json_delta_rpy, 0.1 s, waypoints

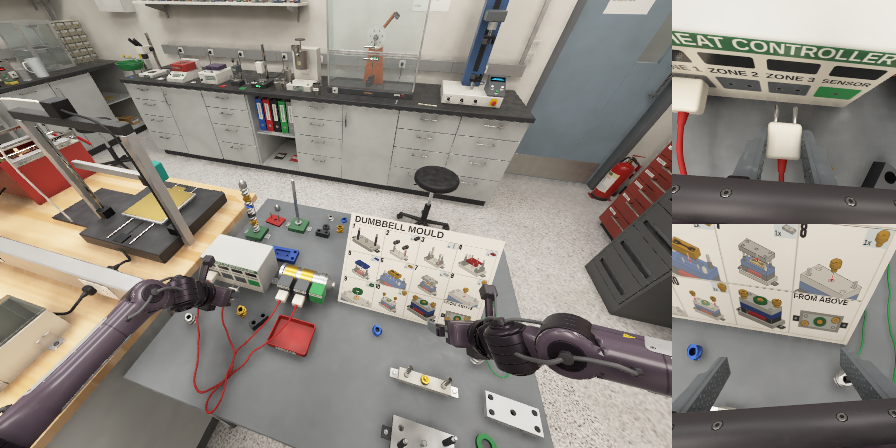R 385 -328 151, 54 -7 -84, -13 -99 0, 110. L 598 281 55, 51 -20 -84, -37 -93 0, 32. Base. Camera 137 -8 757, 73 -7 -68, -10 -100 0

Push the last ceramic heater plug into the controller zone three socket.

{"right": {"position": {"x": 0.0, "y": -0.6, "z": -0.2}}, "left": {"position": {"x": 19.2, "y": -7.5, "z": 2.9}, "rotation": {"roll": -0.2, "pitch": 0.0, "yaw": -0.7}, "grip": 0.00}, "base": {"forward": 0.1, "left": 0.0, "turn_left": 0.0}}
